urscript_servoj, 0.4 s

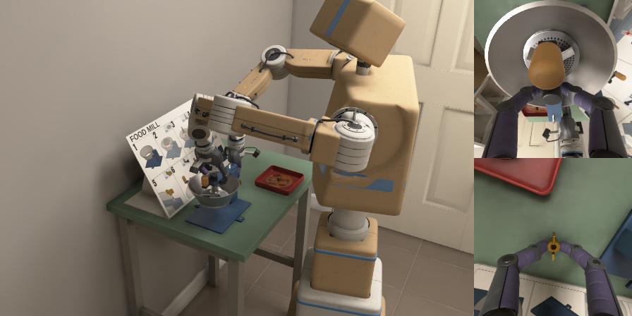R joints 89 18 -124 80 -56 3 63, 419 -220 15, 1 0 -100, -1 100 0, 11, tips 0 -14 145, 0 14 146. L joints 97 -4 -114 64 -52 28 -29, 430 -16 138, -9 -34 -94, 96 -26 0, 22, tips 0 19 145, 0 -19 146. Torso joints 564. Base. Camera 19 1304 964, 22 -85 -48, -97 -25 1
servoj([1.5456, 0.3168, -2.1570, 1.4039, -0.9745, 0.0501, 1.1066]) # right
rq_move(232) # right
set_thumb([0.000, -0.014, 0.145]) # right
set_index([0.000, 0.014, 0.146]) # right
servoj([1.6970, -0.0631, -1.9932, 1.1132, -0.9049, 0.4845, -0.5104]) # left
rq_move(211) # left
set_thumb([0.000, 0.019, 0.145]) # left
set_index([0.000, -0.019, 0.146]) # left
set_torso([0.564])
set_base([0.000, 0.000, 0.0000])

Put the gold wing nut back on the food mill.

servoj([1.6188, 0.3479, -2.1183, 1.4886, -1.0381, 0.0688, 1.1421]) # right
rq_move(255) # right
set_thumb([0.000, -0.003, 0.141]) # right
set_index([0.000, -0.001, 0.140]) # right
servoj([1.7053, -0.0588, -1.9880, 1.1213, -0.9100, 0.4866, -0.5077]) # left
rq_move(192) # left
set_thumb([0.000, 0.024, 0.146]) # left
set_index([0.000, -0.025, 0.146]) # left
